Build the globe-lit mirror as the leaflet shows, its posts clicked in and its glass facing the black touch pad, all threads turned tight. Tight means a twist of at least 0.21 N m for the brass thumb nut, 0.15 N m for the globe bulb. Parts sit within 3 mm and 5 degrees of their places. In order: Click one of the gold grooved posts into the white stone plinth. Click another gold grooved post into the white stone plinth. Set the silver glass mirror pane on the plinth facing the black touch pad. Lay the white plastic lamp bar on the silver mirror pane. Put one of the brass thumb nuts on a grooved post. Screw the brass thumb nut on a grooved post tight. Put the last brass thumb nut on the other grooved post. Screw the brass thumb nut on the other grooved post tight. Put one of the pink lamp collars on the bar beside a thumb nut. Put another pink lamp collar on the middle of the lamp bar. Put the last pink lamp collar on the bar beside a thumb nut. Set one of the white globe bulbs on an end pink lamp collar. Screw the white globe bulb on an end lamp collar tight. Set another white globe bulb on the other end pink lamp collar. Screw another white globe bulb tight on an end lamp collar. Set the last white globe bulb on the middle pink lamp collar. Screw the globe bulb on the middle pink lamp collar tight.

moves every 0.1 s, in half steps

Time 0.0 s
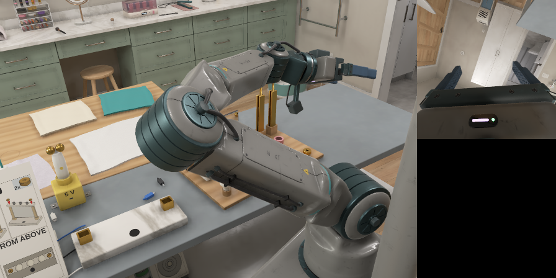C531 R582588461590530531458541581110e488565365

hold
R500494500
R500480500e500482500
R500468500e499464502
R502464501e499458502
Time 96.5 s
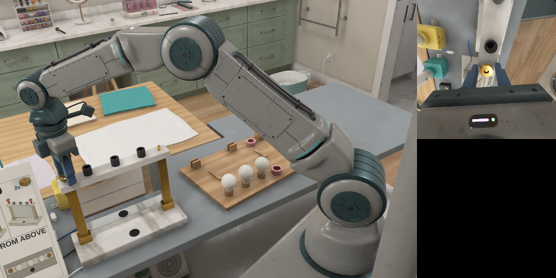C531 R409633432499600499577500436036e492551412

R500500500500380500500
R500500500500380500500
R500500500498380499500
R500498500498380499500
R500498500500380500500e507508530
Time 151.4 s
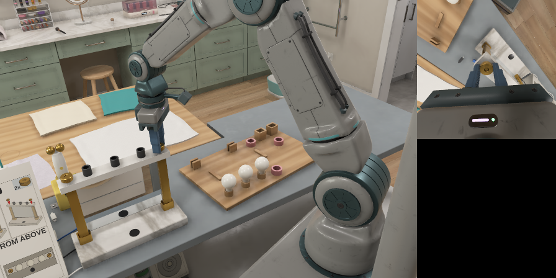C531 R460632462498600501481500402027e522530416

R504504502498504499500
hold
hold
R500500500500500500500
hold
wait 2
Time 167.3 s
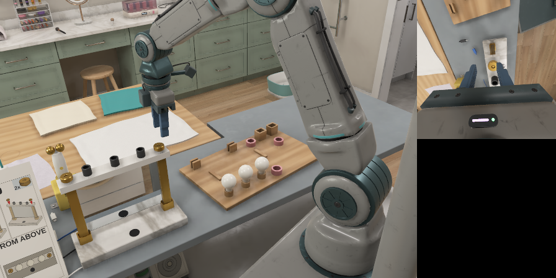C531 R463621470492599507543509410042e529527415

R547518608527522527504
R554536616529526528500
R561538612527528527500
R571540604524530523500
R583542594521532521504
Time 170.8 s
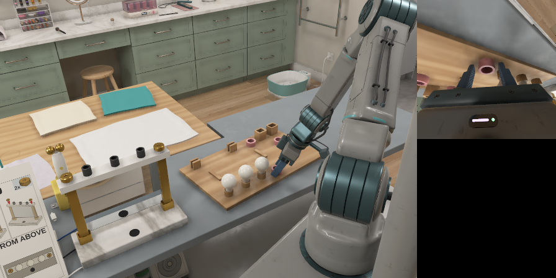C531 R547684504458589518461501408050e594555457

R500500500500500500460
R500500500500500500460
R500500500500500500460
R500500500500500500490
R500484500500500500490
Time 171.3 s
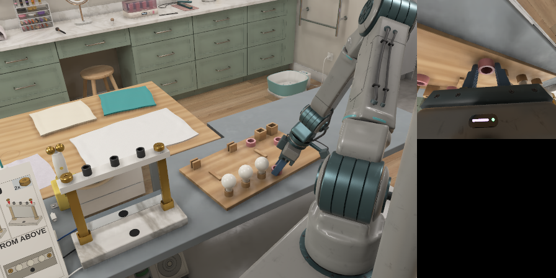C531 R547684504458589518461501408034e594555457

R500458500500500500490
R500434500
R500416500
R502402501e456428436
R500388500e452428425
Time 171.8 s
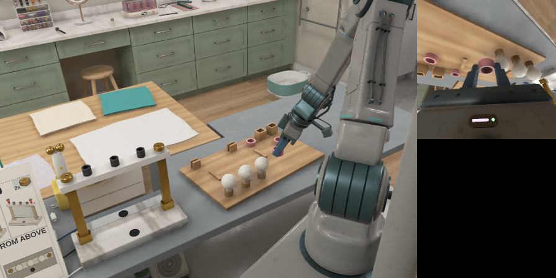C531 R547666504458589519461501408034e585541446

R498380499e450432420
R494376499e451438418
R475386497501498498500e451450422
R445400493504498497500e451460431
R414420489505496498500
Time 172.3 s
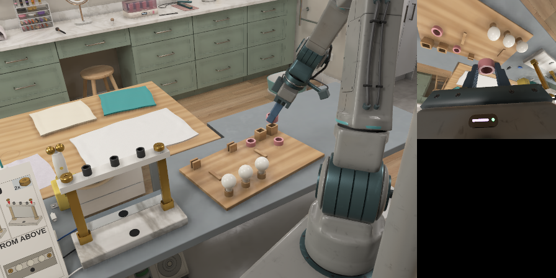C531 R538633503459589520462503408034e572525425

R395442486507494499500
R385462484507494499500
R379476483508494497500
R377486482508494497500
R377494482508494497500
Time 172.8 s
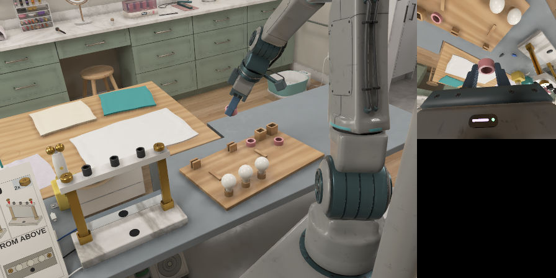C531 R507625498460589523468510406034e560522419

R378498485509494500500
R376500484509494500500
R377500482508494497500
R377498482508492497500
R377498477508492497500
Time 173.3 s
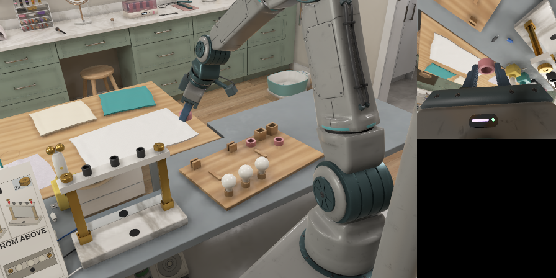C531 R473624494460588527474517405034e547524422

R380498472507494499500
R382496464507492499500
R383496456504490500500e440518499
R388494447500490500500e445518498
R396492435498490499500e451516491
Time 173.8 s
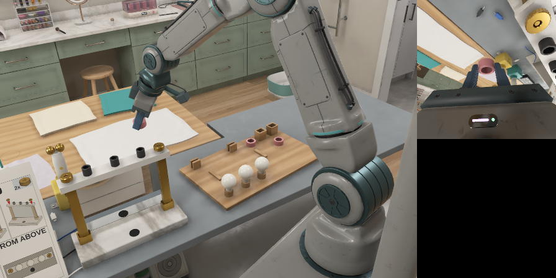C531 R442623482459587526482520404034e530529422

R407490416496488500500
R422486401490486502500
R438484391486486502500
R450482384481486502500
R460486382481486502500
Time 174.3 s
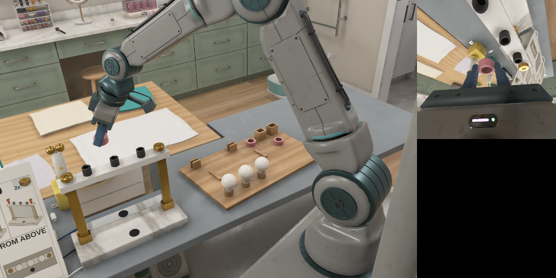C531 R423619454455589511494509401034e523530417

R465492387482486500500
R474506413487488500500
R485526454493494501500
R496530485
R499516497497500501500
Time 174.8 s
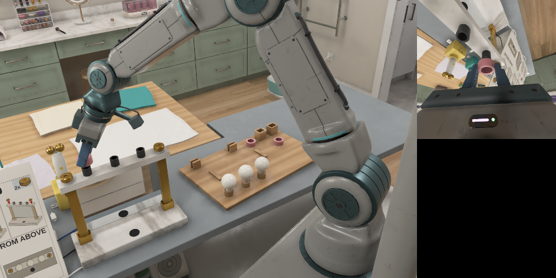C531 R419623438455589501501501400034e520531415

hold
hold
hold
R502502501
R500506500
R499510502
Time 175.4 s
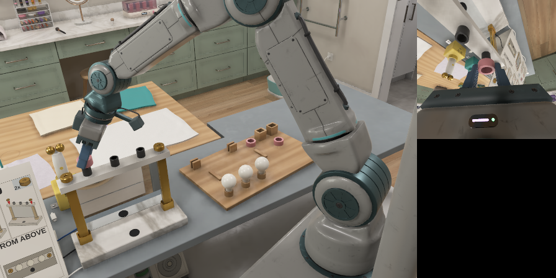C531 R418624438455589500501500400034e520531416

R499512502
R500512500e497504510
R500512500
R500512500
R500510500
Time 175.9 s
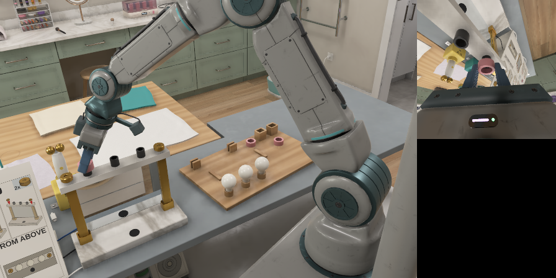C531 R418628439455589500500500400034e519532418

R501510498
R502512501
R500512500
R500512500
R501512498
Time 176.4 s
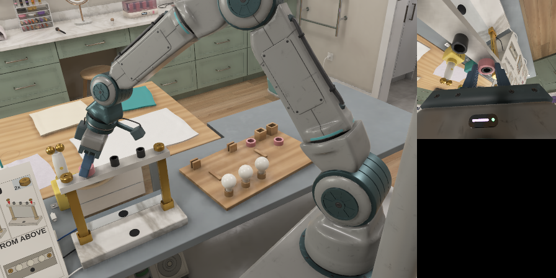C531 R418631439455589500500500400034e518533418

R500512500
R500510500
R500500500
hold
hold
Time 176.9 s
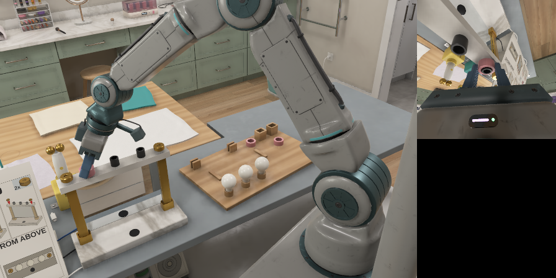C531 R418631439454589500500500400034e517533418

hold
hold
hold
R500500500500500500511
hold
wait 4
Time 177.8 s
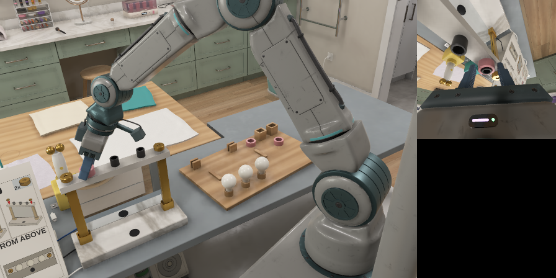C531 R418631438455589500500500400045e517533418

R513474502
R527450504503498499500
R539436517510488498500
R545442536518476495503
R543466566534458490500
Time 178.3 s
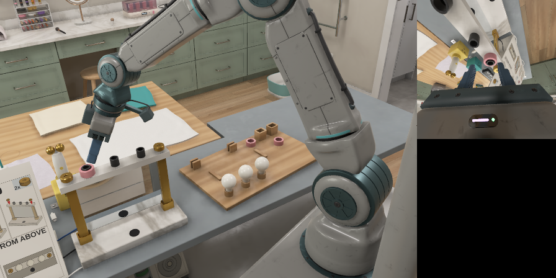C531 R426619442456590503509508401048e526528415

R539490588546440487500
R536502598552432485500
R538504599552432485500
R541502594548430484500
R541500585546428480500e523504534
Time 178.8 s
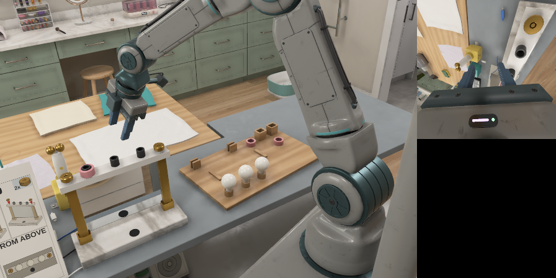C531 R436619467461590520565542436048e531528421

R542500578544426479500
R546502574540426477500
R550502567537424474500
R549500564537424471500
R550500562535424470500
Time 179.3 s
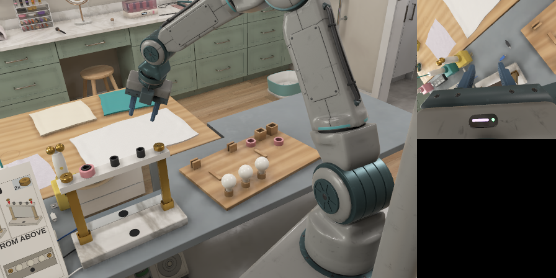C531 R449619486465589528594534510048e538529429

R551500559533424469500
R552500557531426469500e535510533
R551500554531426469500e536510531
R554502553532424467500e535510528
R554502553530424466500
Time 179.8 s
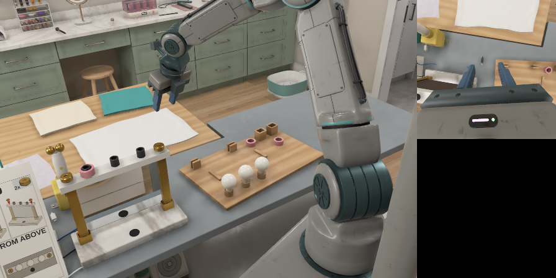C531 R463619501471590533567495574048e547532437

R557506552528426465500
R559512552529426463500
R562518551528426462500
R565524550526426461500
R572532553523426458500
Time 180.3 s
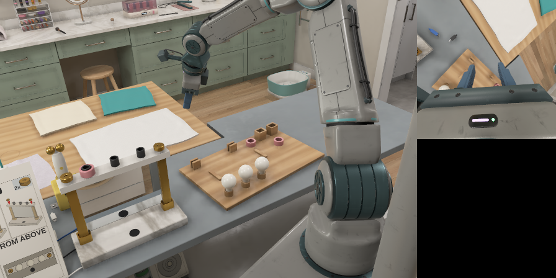C531 R480623515478590538498460592048e557535444

R575542551520428454500e539526535
R583554548519430452500
R590568544516436450500
R592578539511446450500
R590584535509454451500
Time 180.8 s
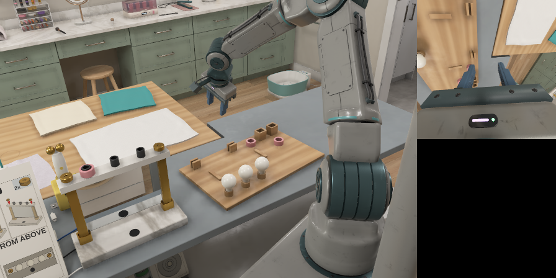C531 R503639528494590543431465563048e564542453

R587588532506458452500
R585588531506462452500e495538538
R578584532507468459500
R565576532505474467500
R540562527503484479500
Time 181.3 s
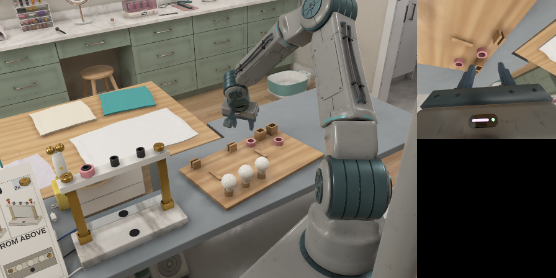C531 R524662536514586549406496534048e563552463

R518544522
R506522514
hold
R500500500
hold
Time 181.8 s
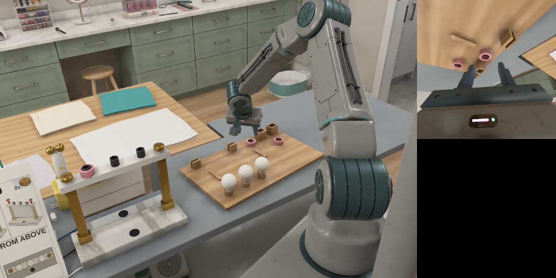C531 R527668540516585550405499532048e562557466

R501504503
R505524512
R512544521
R514556529e506546529
R514554531e506550529
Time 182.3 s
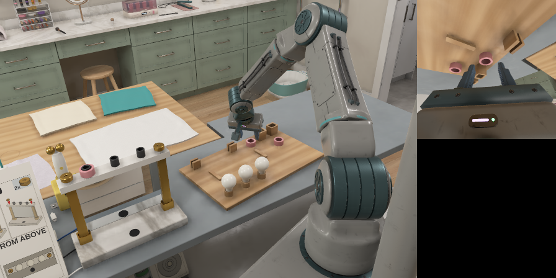C531 R529676544516585550405499532048e562563470

R511548528e501544525
R506540523e499536520
R503524513
hold
hold
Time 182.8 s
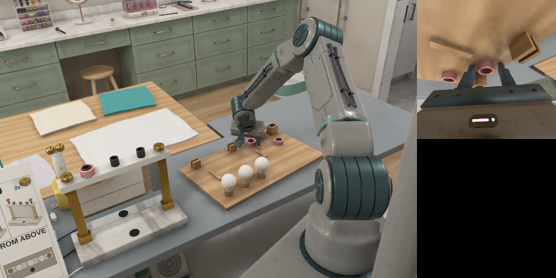C531 R531684549516585549405499532048e562571474

hold
R500500500500500500460
R500500500500500500460
R500498500500500500460
R500498500500500500490
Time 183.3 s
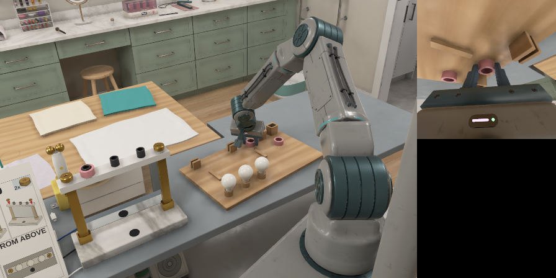C531 R530684548516585550405499532034e562571474

R500494500500500500490
R500474500500500500490
R500446500
R497422492500498500500
R494410481499494502500e521438461
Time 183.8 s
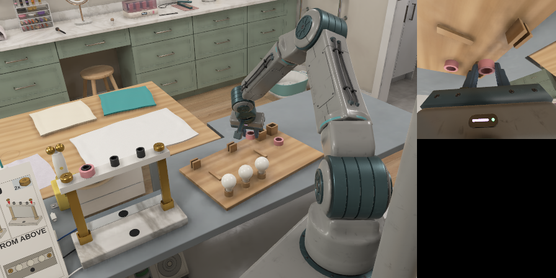C531 R530674548516585550405499532034e563564470

R485404462498488504500e529428450
R477400442496482507500e529420436
R472398430496478507500e529418427
R472398426496476507500
R471400428496476507500
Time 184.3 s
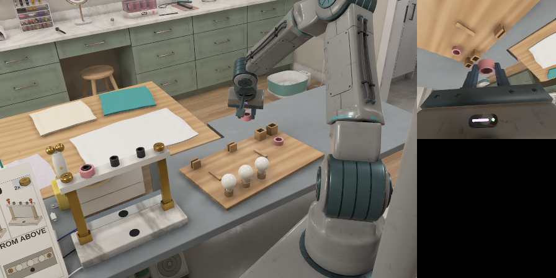C531 R524647533503586550401494515034e570543453

R469404427495476506500
R460408422495474506500e528448420
R451414418497470505500e525456423
R442426414498468504500
R432436411498468504500
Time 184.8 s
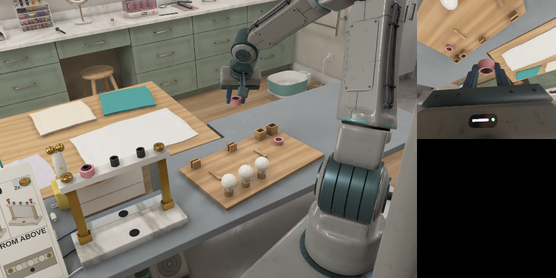C531 R513623512486587547401490490034e576528431

R423448411499466502500
R417458410500464500500
R410470411500464500500e496492480
R406480411503464499500e492496494
R405488413503462499500e481498502
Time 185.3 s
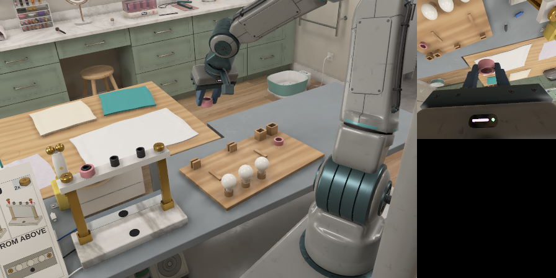C531 R490613488473587542409491459034e574524422

R402494414503464499500e470498507
R399498415504464497500
R400502417504466497500
R399502419504466497500
R398504421505468498500
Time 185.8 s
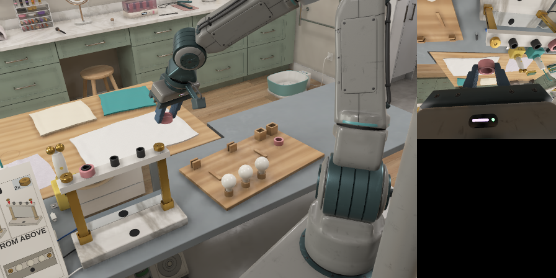C531 R463613465463586534427495432034e562525426

R397508425505470498500
R395512428504474500500
R399522443504480500500
R410534460506488501500
R443542476
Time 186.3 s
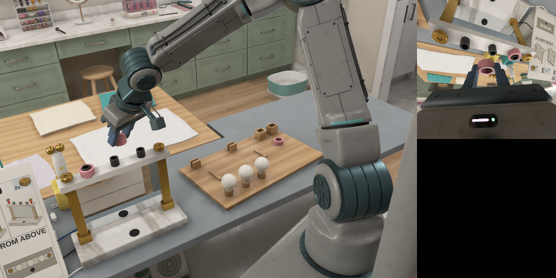C531 R436618449457585530442500418034e541531434

R476540490
R498524499
hold
hold
hold
hold
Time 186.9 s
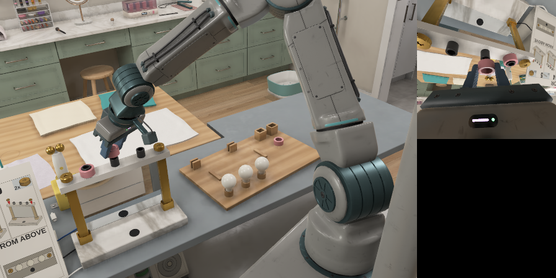C531 R433623448457585530443500418034e536533435

hold
hold
R501500503
hold
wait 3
R501504498
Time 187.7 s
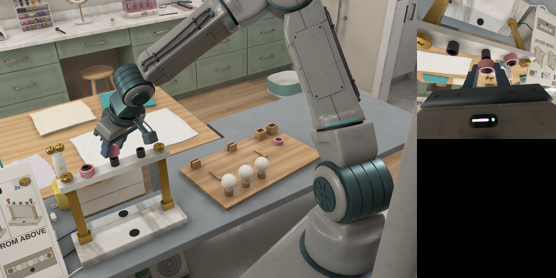C531 R433623448457585530442500418034e537533435

R501508498
R501512498
R501512498
R500512500
R500510500
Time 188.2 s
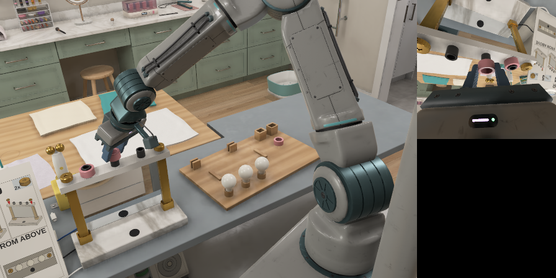C531 R434627448457585530442500418034e535533435

R500510500
R500512500
R500512500
R500512500
R500510500e496506507
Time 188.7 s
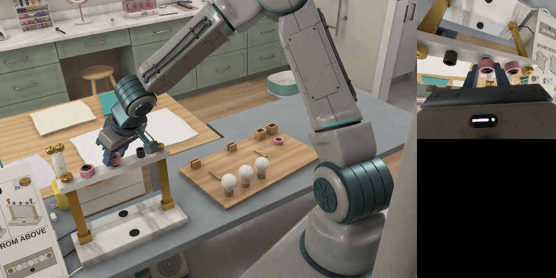C531 R434630448457585530442500418034e534534436

R500510500e496506507
R500512500e496504504
R501512498e495504502
R500512500
R500500500
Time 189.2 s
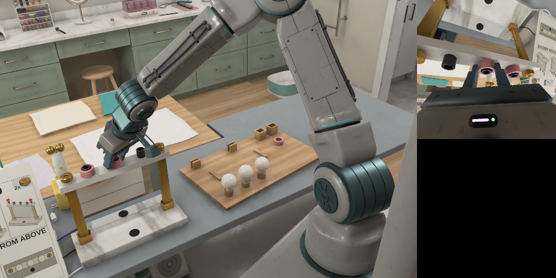C531 R433632448456585530442500418034e533535437

hold
hold
hold
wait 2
R500500500500500500512
hold
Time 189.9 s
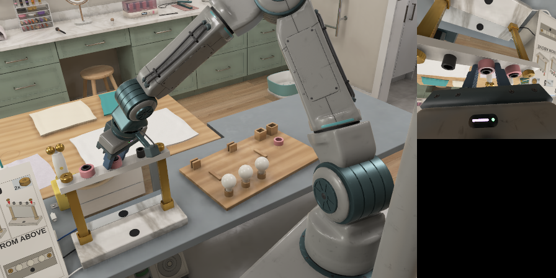C531 R433632448457585530442500418046e533535437

hold
hold
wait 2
R512476493
R526454488500502500500
R539440493496514503500
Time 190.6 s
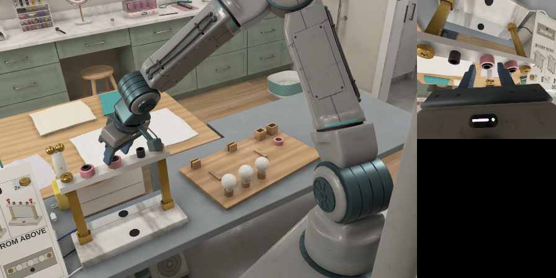C531 R437625446457585531441499419046e537532434

R547444510491532505503
R549468542487556505500
R552494570484570505500
R564504587487562505500
R582504592492544503500e537492498
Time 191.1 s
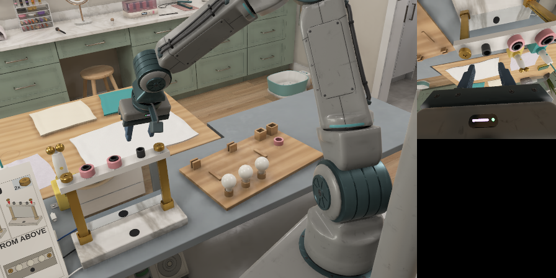C531 R452620461470587539410488458049e545526426

R593502586496526498500
R594502584499514497500
R593502582502506496500
R595500578503502495500
R598500577503498495500
